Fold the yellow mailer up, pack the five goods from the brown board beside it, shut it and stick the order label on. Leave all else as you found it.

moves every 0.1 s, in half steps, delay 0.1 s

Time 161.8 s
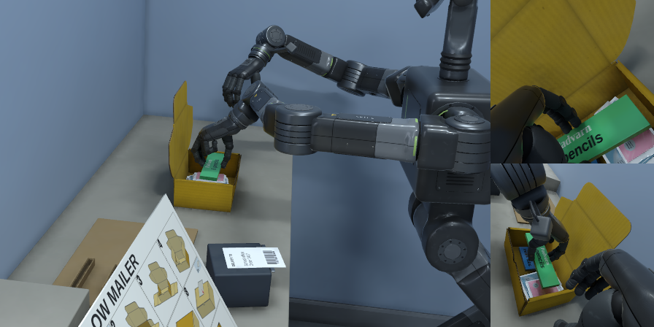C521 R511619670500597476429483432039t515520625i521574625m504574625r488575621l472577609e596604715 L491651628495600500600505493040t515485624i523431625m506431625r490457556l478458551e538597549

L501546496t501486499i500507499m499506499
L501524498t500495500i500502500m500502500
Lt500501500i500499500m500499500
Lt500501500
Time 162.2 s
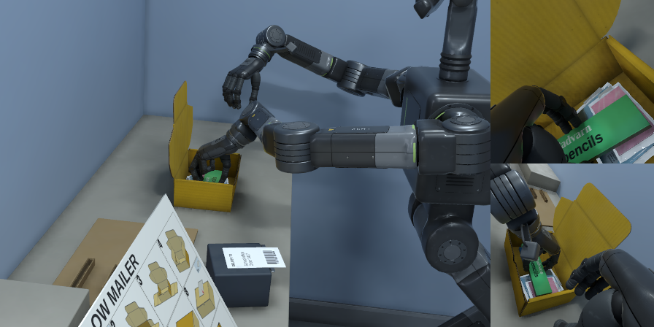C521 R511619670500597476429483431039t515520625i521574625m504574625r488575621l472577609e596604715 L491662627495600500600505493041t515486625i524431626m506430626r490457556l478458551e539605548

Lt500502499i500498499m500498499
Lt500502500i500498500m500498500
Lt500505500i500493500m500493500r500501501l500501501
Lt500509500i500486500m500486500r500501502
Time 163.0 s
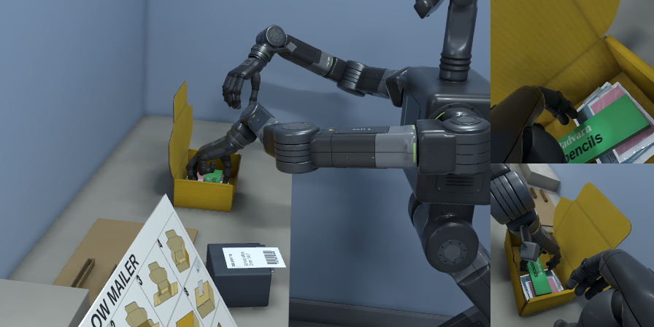C521 R511619670500597476429483431039t515520625i521574625m504574625r488575621l472577609e596604715 L491662627495600500600505493066t515495624i524415625m506415625r490459560l478460555e539605548

Lr500501505l500501504
Lt500499500l500500502
Ll500500501
hold
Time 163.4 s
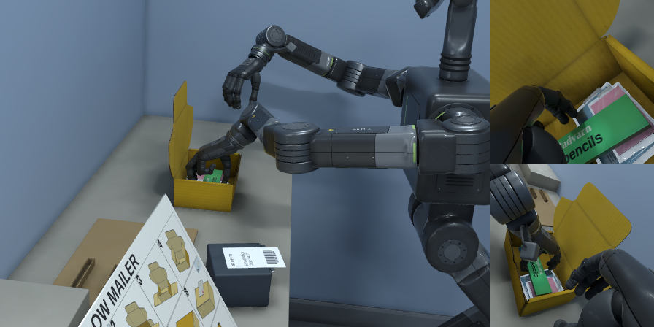C521 R511619670500597476429483431039t515520625i521574625m504574625r488575621l472577609e596604715 L491662627495600500600505493064t515493624i524414625m506414625r490460566l479461559e539605548

L503490500
L504452498
L508410496
L512386492e490440490
L515390484e491438485
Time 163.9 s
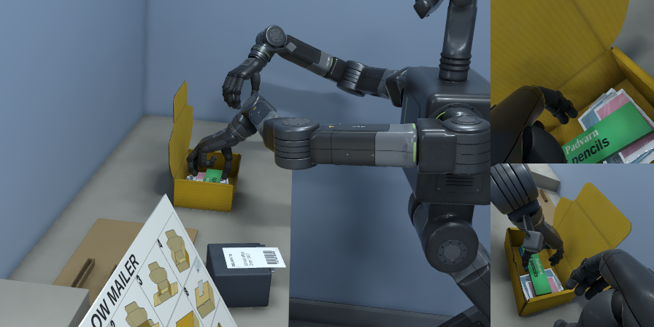C521 R511619670500597476429483431039t515520625i521574625m504574625r488575621l472577609e596604715 L491653627494600501600506493064t515493624i524414625m506414625r490460566l479461559e538601547

L509410454500494500500
L504436421501488498500
L497464395500484497500
L494482387500484497500e494492413
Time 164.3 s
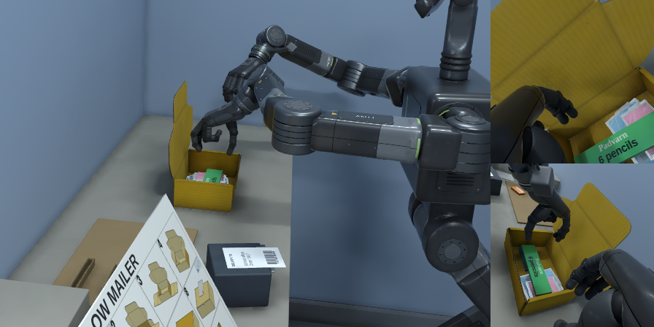C521 R511619671500597476429483432039t515520625i521574625m504574625r488575621l472577609e596604715 L493635619494600501600506497064t515493624i524414625m506414625r490460566l479461559e535591539

L492492383500484497500e499494409
L492494383500484497500e504496406
L492494386500484497500e510500408
L492494383498484499500t500499500e515500412
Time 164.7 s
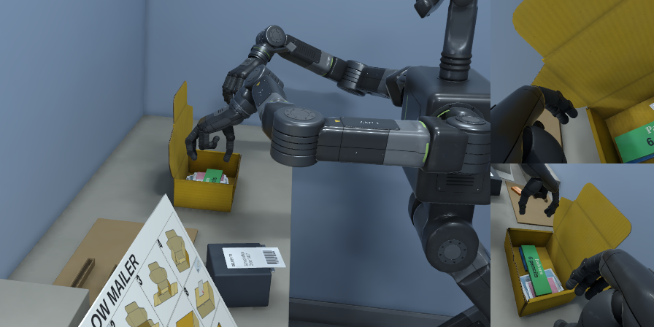C521 R511619670500597476429483431039t515520625i521574625m504574625r488575621l472577609e597604715 L491633597496600501600504508064t515493624i524414625m506414625r490460566l479461559e535590520

L492492383498484499500i500501500m500501500e519498413
L493492384500484497500e524498414
L493492384501484498500e528500417
L491492384500484500500e533498421
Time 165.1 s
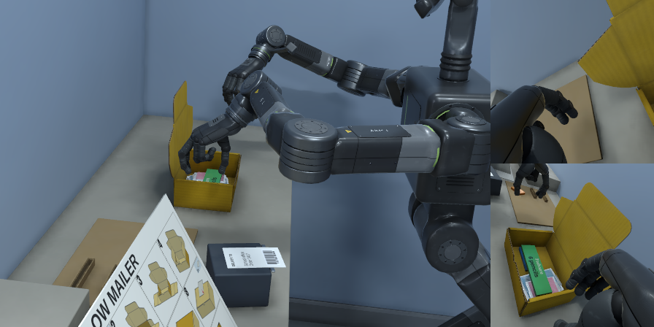C521 R511619670500597476429483431039t515520625i521574625m504574625r488575621l472577609e597604715 L490632574497600500598503519063t515492624i524415625m506415625r490460566l479461559e539590502

L492494383498484499500e536498424
L493494384500484497500e538498431
L491496384500484497500e541500433
L487498386501482498500t500499500e542500439
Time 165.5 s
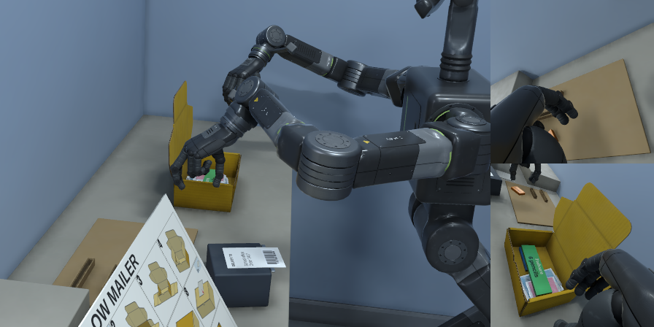C521 R511619670500597476429483431039t515520625i521574625m504574625r488575621l472577609e597604715 L488631551498600500595502530062t515492624i524415625m506415625r490460566l479461559e546590486

L480510388500482500500e541506443
L472520392500484500500e535510456
L460534400500486500500e528514469
L452544410500486500500
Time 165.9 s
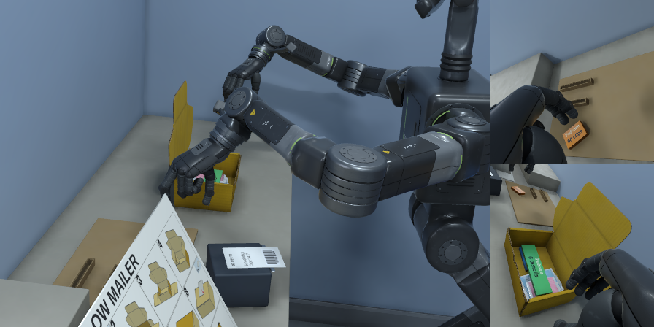C521 R511619670500597476429483431039t515520625i521574625m504574625r488575621l472577609e597604715 L483633528498600500591502541062t515491624i524415625m506415625r490460566l479461559e554591474

L445558419499488502500
L444558429499490502500
L464538455499494502500
L488514483
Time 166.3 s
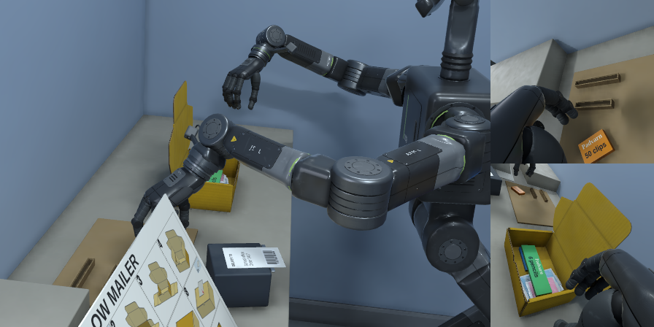C521 R511619670500597476429483431039t515520625i521574625m504574625r488575621l472577609e597603715 L472643512499600500588501548062t515491624i524415625m506415625r490460566l479461559e556595473

hold
L503498503
hold
L501518498
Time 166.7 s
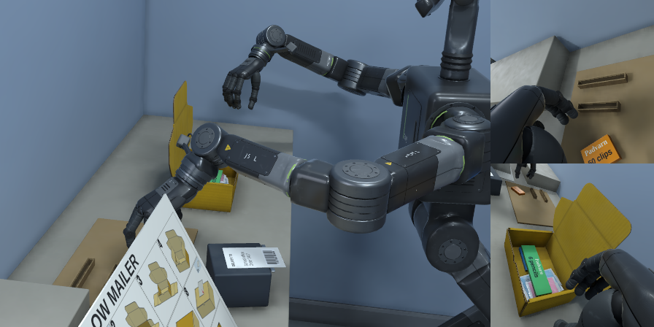C521 R511619670500597476429483431039t515520625i521574625m504574625r488575621l472577609e597603715 L471645510498600499587502549062t515491624i524415625m506415625r490460566l479461559e556596473

L505550497500498500500
L508572496
L508572499e502524501
L506558499
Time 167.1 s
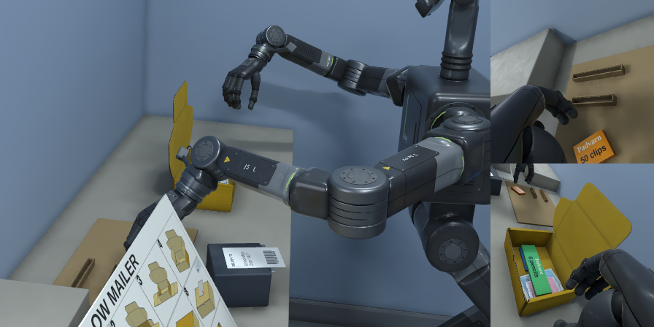C521 R511619670500597476429483431039t515520625i521574625m504574625r488575621l472577609e597603715 L471654509498600499587502550062t515491624i524415625m506415625r490460566l479461559e556600473

L503544500
L501528498
L501514498
hold
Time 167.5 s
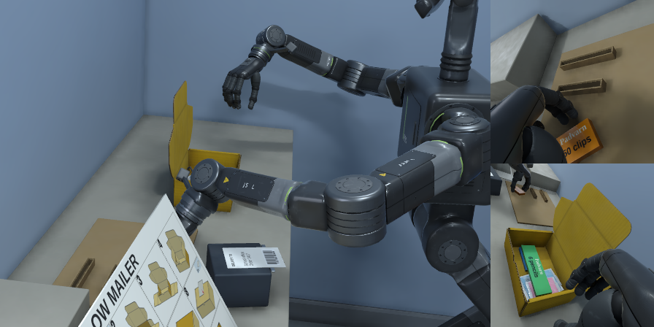C521 R511619670500597476429483431039t515520625i521574625m504574625r488575621l472577609e597604715 L472664509498600499587502550062t515491624i524415625m506415625r490460566l479461559e556603474

hold
Lt500495500i500505500m500505500
hold
Li500505500m500505500
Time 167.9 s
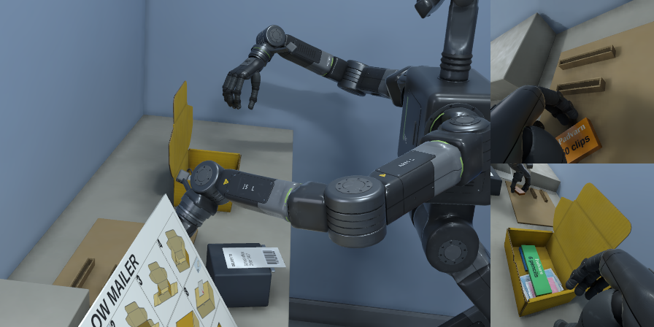C521 R511619670500597476429483431039t515520625i521574625m504574625r488575621l472577609e597604715 L472664509498600499587502550058t515490624i524417625m506417625r490460566l479461559e556603474

Lt500495500i500505500m500505500
Li500505500m500505500
Lt500496500i500505500m500505500
Lt500496500i500505500m500505500
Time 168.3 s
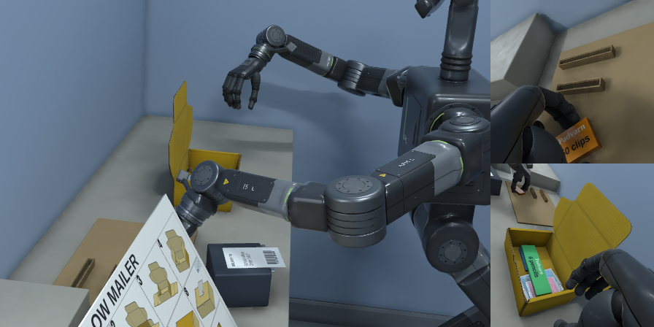C521 R511619670500597476429483431039t515520625i521574625m504574625r488575621l472577609e597604715 L472664509498600499587502550048t515486624i524423625m506423625r490460566l479461559e556603474

Lt500495500i500505500m500505500
Li500505500m500505500
Lt500495500i500505500m500505500
Lt500495500i500505500m500505500
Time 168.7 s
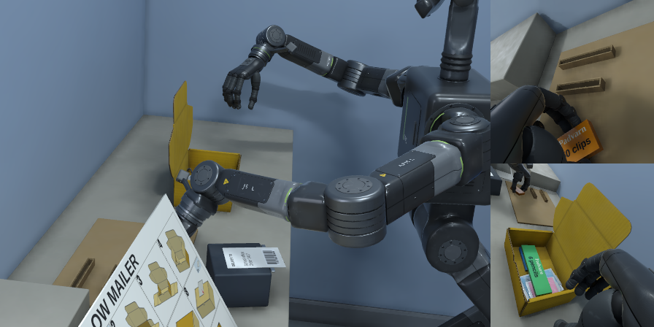C521 R511619670500597476429483431039t515520625i521574625m504574625r488575621l472577609e597604715 L472664509498600499587502550039t515483625i524429625m506429625r490460566l479461559e556603474

Lt500499500i500505500m500501500
Lt501493499i500502499m500502499r500500499
Lt501487498i499504499m500504498r500500497l500500498
L503500500t501481496i499506498m500507497l501500497
Lt501483497i499507498r500500497
Lt501482497i499509498m499508498r500500497l501499497
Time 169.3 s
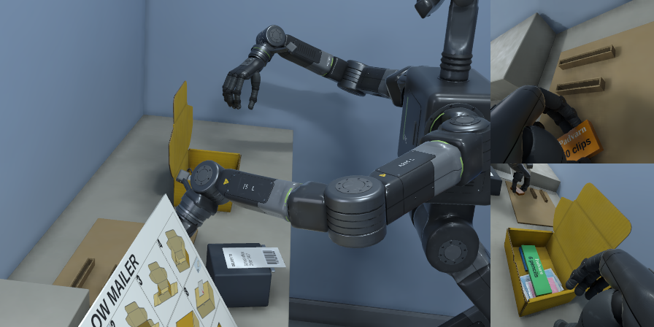C521 R511619670500597476429483431039t515520625i521574625m504574625r488575621l472577609e597604715 L472664509498600499587502550036t515481624i524431625m507431625r490460564l479461557e556603474

Lt501483497r500500497
Lr500500497l500500498
L501498498r500500497l500500498
L501486498
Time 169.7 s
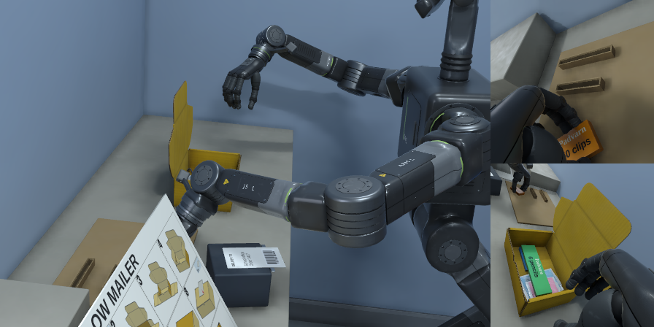C521 R511619670500597476429483431039t515520625i521574625m504574625r488575621l472577609e597604715 L472664509498600499587502550035t515481624i524431625m506431625r491460560l479460555e556603474

L501470498r500499497l500499498
L501444498
L501424498
L502412501r499499499l500499499
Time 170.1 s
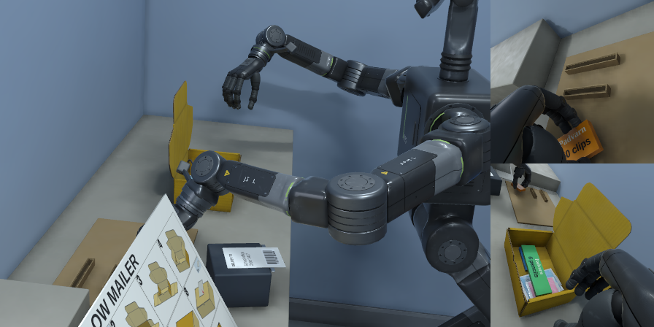C521 R511619670500597476429483431039t515520625i521574625m504574625r488575621l472577609e597604715 L472657509498600499587502550035t515481624i524431625m506431625r491459557l479459552e557602473

L503416500e498462496
L503444500
L501478498m500508497r500499499l500500499
hold
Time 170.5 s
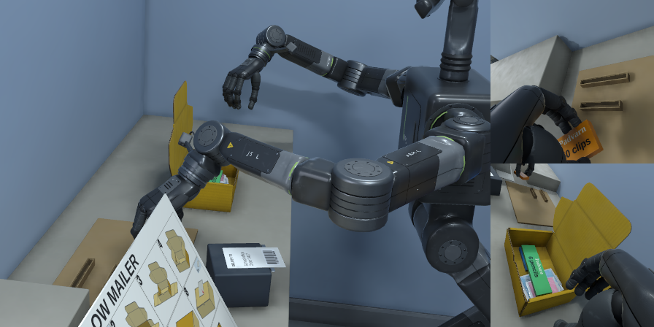C521 R511619670500597476429483431039t515520625i521574625m504574625r488575621l472577609e597604715 L472644509498600499587502550035t515481624i524431625m506431625r490458557l478458552e557595472

hold
hold
L526482534499512502500
L549466570499524502500
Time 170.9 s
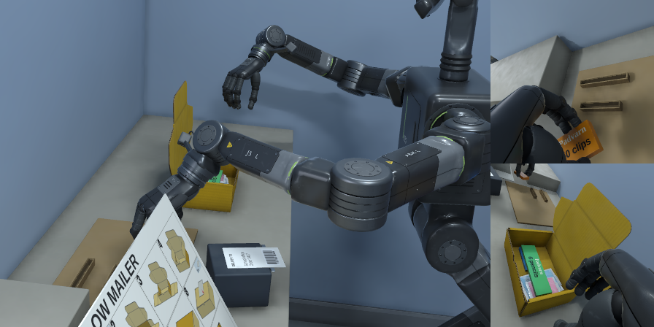C521 R511619670500597476429483431039t515520625i521574625m504574625r488575621l472577609e597604715 L472644510498600499587502550035t515481624i524431625m506431625r490458556l478459551e556595472

L559456592500532503500
L558458593500532500500
L552466598500530500500e485484516
L542474604500526500500
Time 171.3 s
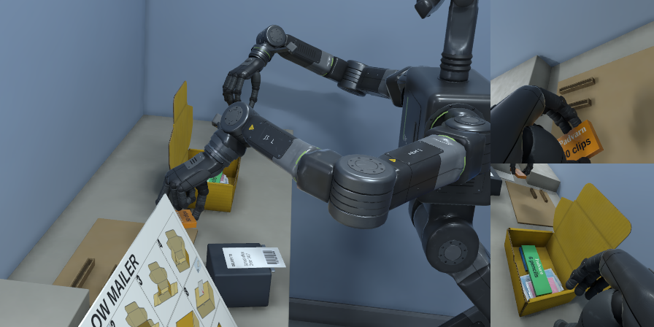C521 R511619670500597476429483431039t515520625i521574625m504574625r488575621l472577609e597604715 L483636528497600499595504530035t515481624i524431625m506431625r490458556l478459551e557594472

L528486608500520500500
L519494610500514500500
L511498614502510501500e450498575
L508500614502510501500e453498578
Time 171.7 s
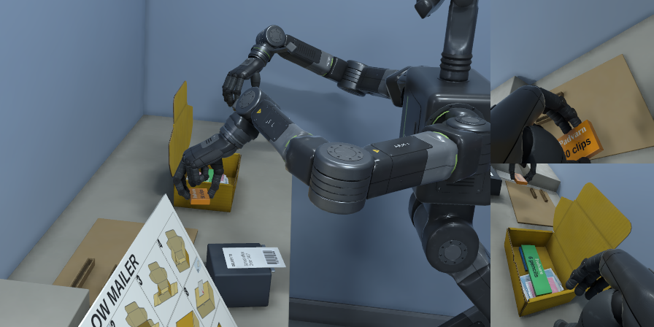C521 R510619670500597476429483431039t515520625i521574625m504574625r488575621l472577609e596604715 L488634550496600499598504518035t515481624i524431625m506431625r490458556l478459551e550592480

L506502613500510500500e455498584
L508504612500512500500e460502588
L506502613502512501500e465502590
L506502613502510501500e471502593
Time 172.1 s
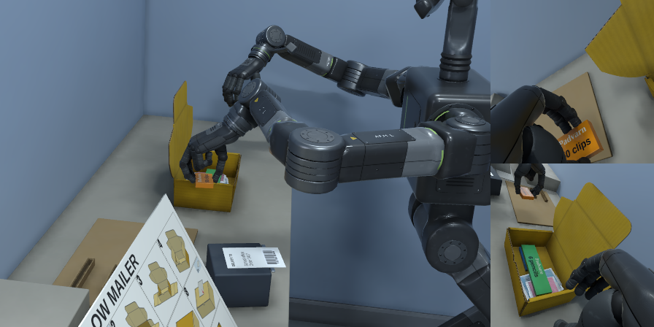C521 R511619670500597476429483431039t515520625i521574625m504574625r488575621l472577609e597604715 L489635573496600499599504510035t515481624i524431625m506431625r490458556l478459551e540592497

L506504610502510501500e476502596
L506502610500510503500e482502599
L508502612500510503500e488502601
L508502614502512501500e493502605
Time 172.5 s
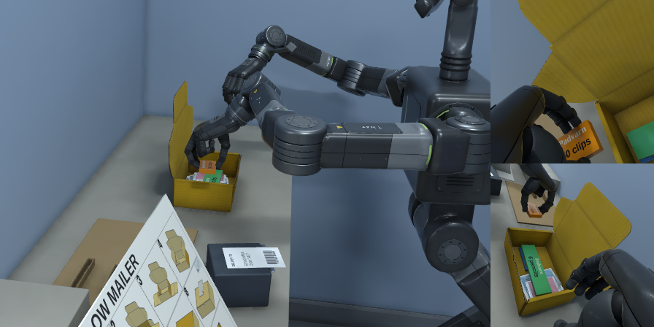C521 R511619670500597476429483431039t515520625i521574625m504574625r488575621l472577609e597604715 L490636596495600500600505504035t515481624i524431625m506431625r490458556l478459551e535592516

L506504613502512501500e500502605
L505510605502510501500e506504600
L503536579500508503500
L498570547500506503500
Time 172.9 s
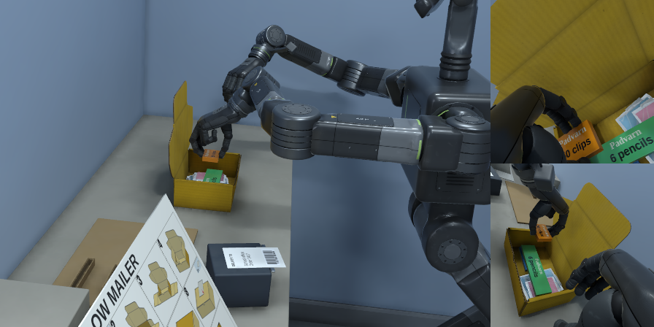C521 R511619670500597476429483431039t515520625i521574625m504574625r488575621l472577609e597604715 L491638619495600500600505496035t515481624i524431625m506431625r490458556l478459551e535592537

L494588513
L495586491
L497568487
L501550493500500500500t500487498i499507499m500506499r500499500e503522503
